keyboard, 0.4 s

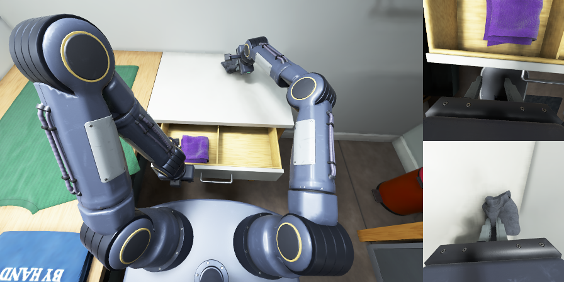R 126 611 753, -16 81 56, -21 -58 78, 10. L -113 692 229, 0 100 10, 100 1 -5, 50. Base. Head 3 60. Camera 1444, 0 87 49, 100 0 0

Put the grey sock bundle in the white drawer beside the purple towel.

R> d13 r60 s35 k2 e16 j3 x9
